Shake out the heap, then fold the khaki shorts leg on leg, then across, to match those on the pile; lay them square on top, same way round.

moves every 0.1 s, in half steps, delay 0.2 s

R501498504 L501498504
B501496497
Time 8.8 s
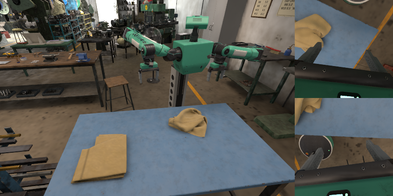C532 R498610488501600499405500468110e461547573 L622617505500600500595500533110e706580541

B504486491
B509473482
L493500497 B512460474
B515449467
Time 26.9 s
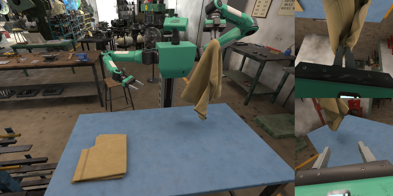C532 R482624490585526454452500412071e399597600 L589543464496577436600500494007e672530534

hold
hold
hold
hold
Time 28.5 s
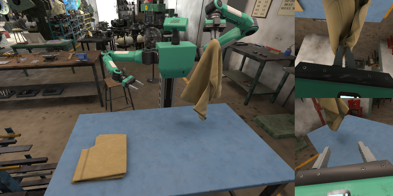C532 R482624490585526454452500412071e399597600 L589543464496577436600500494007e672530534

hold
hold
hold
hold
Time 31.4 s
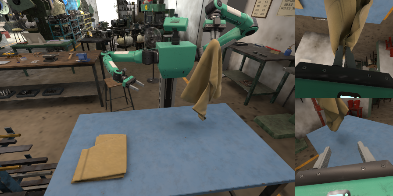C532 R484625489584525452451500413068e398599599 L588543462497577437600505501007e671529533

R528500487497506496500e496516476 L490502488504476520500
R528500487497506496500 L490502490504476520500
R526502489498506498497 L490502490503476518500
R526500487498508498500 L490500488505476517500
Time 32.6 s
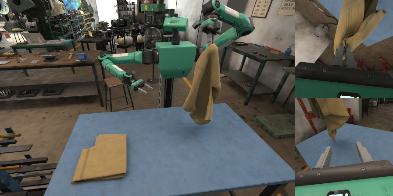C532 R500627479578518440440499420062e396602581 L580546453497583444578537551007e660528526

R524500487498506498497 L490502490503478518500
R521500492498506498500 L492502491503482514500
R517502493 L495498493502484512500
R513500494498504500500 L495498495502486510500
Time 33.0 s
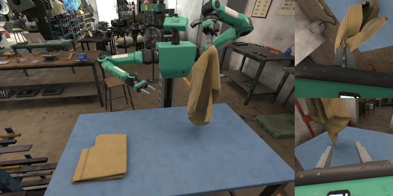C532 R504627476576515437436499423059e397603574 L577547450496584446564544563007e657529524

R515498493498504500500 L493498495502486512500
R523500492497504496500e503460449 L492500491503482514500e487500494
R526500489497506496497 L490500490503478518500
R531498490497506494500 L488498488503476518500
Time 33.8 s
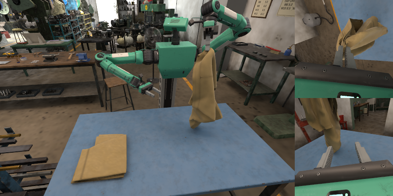C532 R513628470571511431431499428056e399591554 L572549444493586449532550580007e651529521

R526500489497506496500e518492444 L490502488503476518500
R526502487498506498497 L490500488504476520500
R526500487498506498500 L490500488504476520500
R526500487497506496500 L490500488503476518500
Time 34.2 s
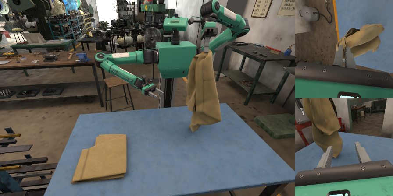C532 R518629467569509428428499431056e402589543 L569550441490586451511550586007e649530519

R526500487497506496500e521506451 L488502488505478517500
R526500487498506498500e520510456 L488500488505478517500
R526502487498506498500e522512455 L488500488503476518500
R526500487498506498500e526510454 L490500488503476518500
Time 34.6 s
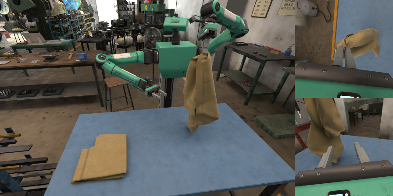C532 R523630464566506425425500434053e407589533 L566551438487587452491547588007e646531517

R524500489497506496497e521510459 L492500489503478518500
R521500492e522506465 L492500491503482514500
R514500497498504498500e512506477 L495498497502488510500
R506498501
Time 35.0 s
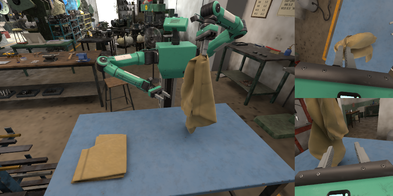C532 R528630461563504422422500437053e411591525 L564551435485587453471542586007e643531516

L501496504
hold
hold
R502498502
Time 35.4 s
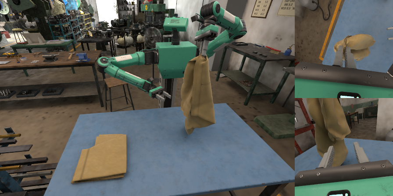C532 R528630461562503422421500438050e412592524 L563551435484587453469541586007e643532516

L503496504500498500500
hold
hold
hold
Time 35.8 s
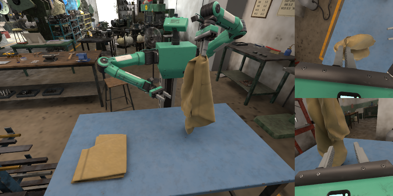C532 R529630460562503422421500438050e412591523 L563551434484587453468541586007e642532516

hold
hold
hold
hold
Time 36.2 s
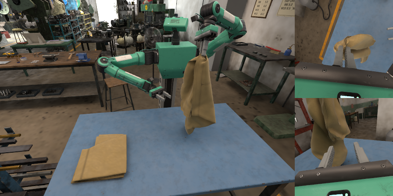C532 R529630460562503422422500438050e412591524 L563551434484587453468541586007e642532516

hold
hold
hold
hold
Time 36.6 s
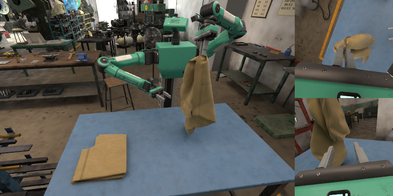C532 R529630460562503422422500438050e412591524 L563551434484587453468541586007e642532516

hold
hold
hold
hold
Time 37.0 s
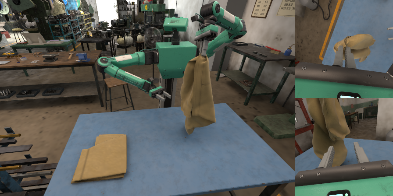C532 R529630460562503422421500438050e412591524 L563551434484587453468541586007e642532516

hold
hold
hold
hold
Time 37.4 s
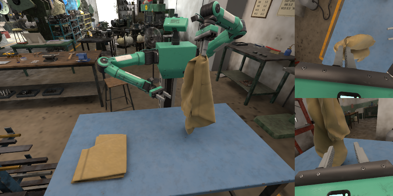C532 R529630460562503422421500438050e412591524 L563551434484587453468541586007e642532516

hold
hold
hold
hold
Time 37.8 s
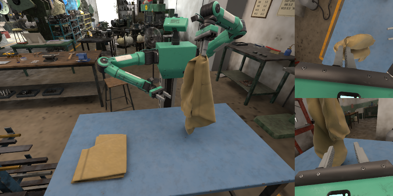C532 R529630460562503422421500438050e412591524 L563551434484587453468541586007e642532516

hold
hold
hold
hold
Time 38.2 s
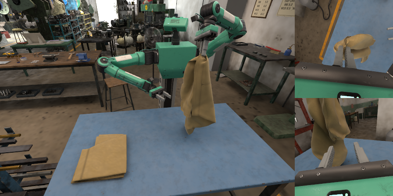C532 R529630460562503422421500438050e412591524 L563551434484587453468541586007e642532516

hold
hold
hold
hold
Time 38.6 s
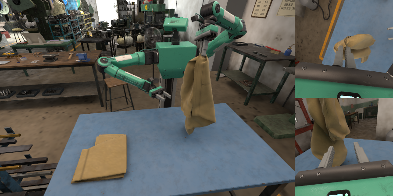C532 R529630460562503422422500438050e412591524 L563551434484587453468541586007e642532516

hold
hold
hold
hold
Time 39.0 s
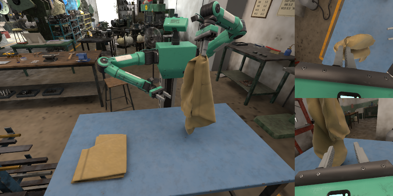C532 R529630460562503422422500438050e412591524 L563551434484587453468541586007e642532516

hold
hold
R496498501500496500500 L503496504498504498500
R489498498500492500500 L503494504497510494500
R483496495500488500500 L503494504496516491500
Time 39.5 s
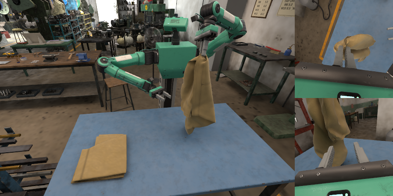C532 R529630461562503422422500438050e411592524 L563551434484587453468541586007e643532516

R480496493500486500500 L503494504496520489500
R480498490500484500500 L505494503495522487500
R480498490500484500500 L507492503494524487500
R482498489500484500500 L507492503494524487500
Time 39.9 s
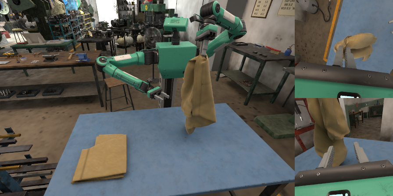C532 R525630459569503427427501431050e407593532 L563551434484586452482545587007e643532516

R484498489498484500500 L505492505495522487500
R488498488498484500500 L505492505495522487500
R488498488500484502500 L503494504494522487500
R490498490500484502500 L505494503494524487500
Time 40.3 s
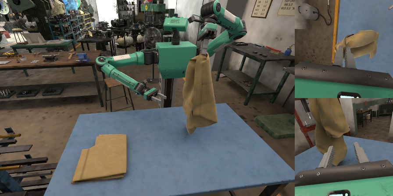C532 R521630456577503436436500423050e405595537 L564550435485586452501549587006e643532515

R494498489500484500500 L505492503495524487500
R498498488500484500500 L507492505496522489500
R500498488500484500500 L505494503496522489500
R500496488500486500500 L505494503494524487500
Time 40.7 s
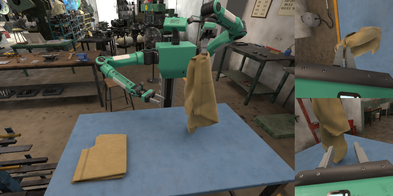C532 R518630453584503445445500416050e405593536 L564549435484586451521551583006e643533515

R500496488500484500497 L505492503494524487500
R501494484500484500500e515480471 L505492505494524487500
R503494481500484500500e515486471 L505492505495522487500
R505496481500484500500e520492466 L505492503495522487500
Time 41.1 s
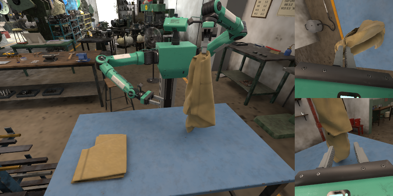C532 R518630450589503455455500411047e407589532 L565548434484585451539552576006e644533515

R505496481500484500500e522488465 L503492504494522487500e496500501
R506492479500484500500e524488463 L505492503494524487500
R508490478500484500500e525490461 L505492505494524487500
R510494478500484502500e524500463 L505494505495524487500
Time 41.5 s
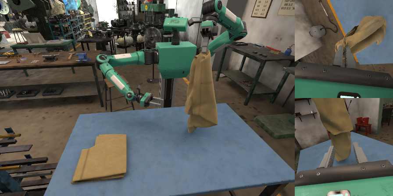C532 R518629445594503466466500406047e411586525 L565547434484585450555550567006e644533515

R510492478500484500500e522506465 L505492503496522489500
R509494482500488500500e521504470 L503494504496518491500
R506494487500492500500e520496474 L503494504495512493500
R505496495 L503496506497506494500
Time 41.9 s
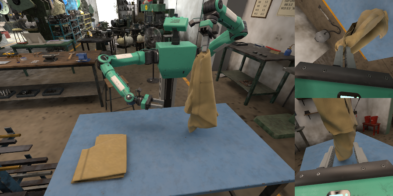C532 R520628440597503477477500403047e415586519 L566546435483585450570546555006e645533515

hold
hold
hold
hold
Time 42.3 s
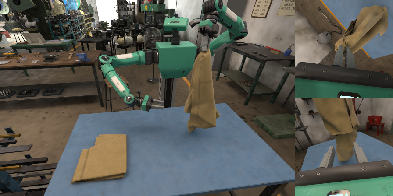C532 R520628439598504480480500402047e416586518 L566546435484585450573544551006e645533515

hold
hold
L505496503
hold
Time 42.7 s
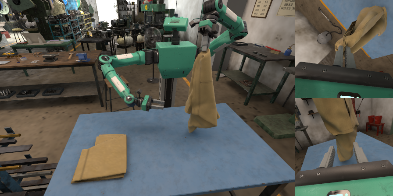C532 R520628438598504480480500402047e416586518 L566546435484585450573544552006e645533515

hold
hold
hold
hold
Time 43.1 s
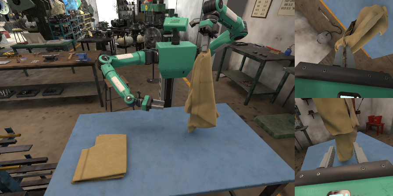C532 R520628438598504480480500402047e416586518 L566546435484585450573544552006e645533515

hold
hold
hold
hold
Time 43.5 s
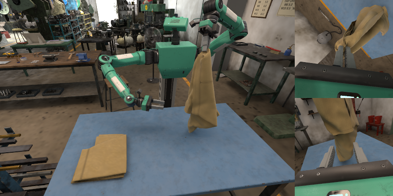C532 R520628438598504480480500402047e416586518 L566546435484585450573544552006e645533515

hold
hold
hold
hold
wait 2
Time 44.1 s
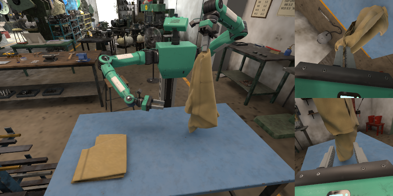C532 R520628438598504480480500402047e416586518 L566546435484585450573544552006e645533515

hold
hold
hold
hold
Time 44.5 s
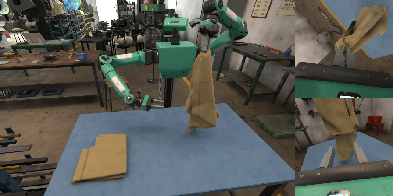C532 R520628438598504480480500402047e416586518 L566546435484585450573544552006e645533515

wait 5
R506500501497500496500 L503492504
R514502497496504491500 L503486504
R521506494495506485500 L503480504
R527506493494508481500 L501476506
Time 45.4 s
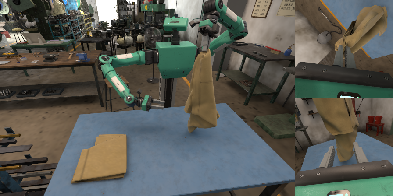C532 R521628438598502479479500402047e417588517 L566546435484585450573545552006e644533515

R529506493494508481500 L501474506498502500500
R531504492494510481500 L503472504
R531502492494510479500 L503472504
R533500492494510479500 L501472504
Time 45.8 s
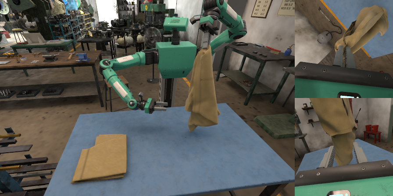C532 R526630436596488474474499403047e419597514 L566541435483585450573545551006e643531516

R531498490494510479500 L501472504
R531496490494508479500 L503472506
R531496490492508479500 L505472505
R533494490492510479500e532540476 L503474504
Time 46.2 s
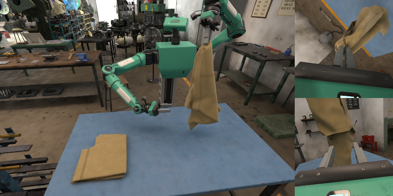C532 R532630434591472469467500406047e423606510 L566536435483585450573545551006e640529517

R533494490492510479500 L503474504
R533492490490508479500 L503474504
R533488490490508479500 L503476504
R535486489490508479500 L503482504
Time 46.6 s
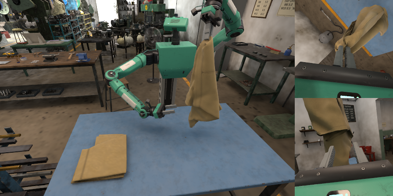C532 R539629431584457465461500408047e430615505 L566531435483585450573545551006e637528517

R535488489490510481500
R535486489490510481500 L503494504
R535484489490508479500
R536482487490508479500e554532476
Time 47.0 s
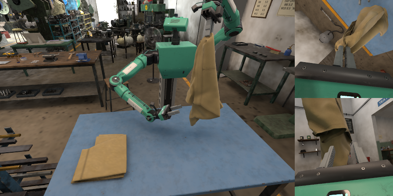C532 R545627428574444464456499410047e438623501 L566529435483585450573545551006e636527518

R537482489490508481500e556530475
R535480489490508481500e557528477
R529484491493508483500
R521486494495506487500
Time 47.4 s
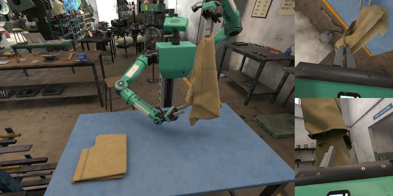C532 R553624425564431465451499413047e449629496 L566529434483585450573545551006e636527518

R512492500
hold
R500496502
hold
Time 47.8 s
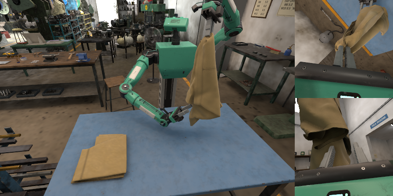C532 R556622423557426465448500415047e454632495 L566529434483585450573545551006e636527518

hold
hold
hold
hold
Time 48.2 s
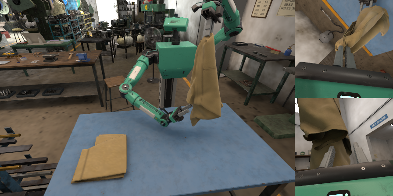C532 R556622423557426465448501415047e454632495 L566529435483585450573545551006e636527518

hold
hold
hold
hold
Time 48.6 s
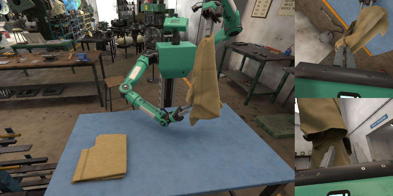C532 R556622423557426465448501415047e454632495 L566529435483585450573545551006e636527518

hold
hold
hold
hold
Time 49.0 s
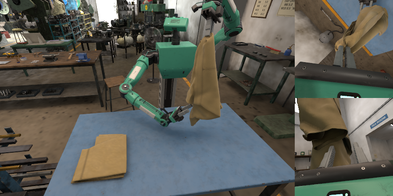C532 R556622423557426465448501415047e454632495 L566529434483585450573545551006e636527518

hold
hold
hold
hold
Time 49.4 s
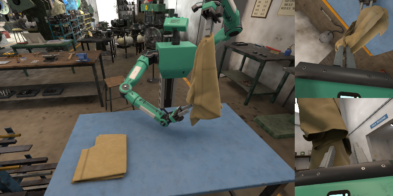C532 R556622423557426465448500415047e454632495 L566529435483585450573545551006e636527518

hold
hold
hold
hold
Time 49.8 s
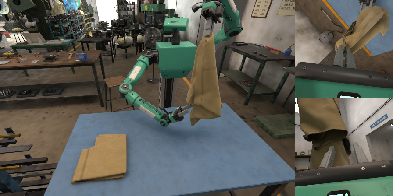C532 R556622423557426465448501415047e454632495 L566529435483585450573545551006e636527518

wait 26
R504494497498504500496
R506492491498508500492
R509488482500512500500
R512486475500516500497
R516484475500516500500
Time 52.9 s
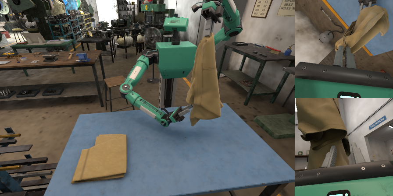C532 R557621421555426462444500417039e455633495 L566529435483585450573545551006e636527518

R518484476500512500500
R521486482
R524486485500504500500
R524486496500502500500e524494487
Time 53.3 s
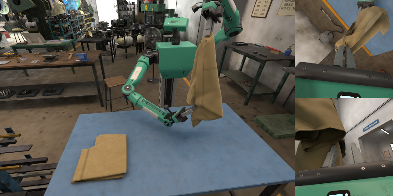C532 R560618416552426458437500422036e460634493 L566529434483585450573545551006e636527518

R526484507
R521486514
R513490514
R506494509
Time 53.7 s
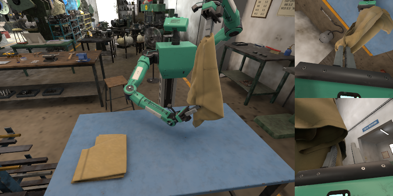C532 R565616416551425457436500423036e463633491 L566529434483585450573545551006e636527518

hold
R501498504
hold
hold
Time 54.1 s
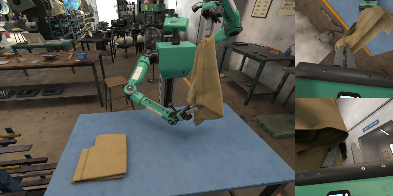C532 R566615417551426457436500423036e463633491 L566529435483585450573545551006e636527518

hold
hold
hold
hold
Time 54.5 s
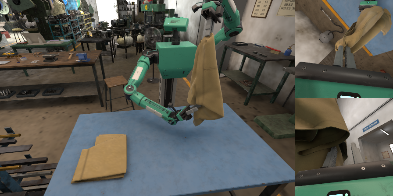C532 R566615417551426457436500423036e463633492 L566529435483585450573545551006e636527518

hold
hold
hold
hold
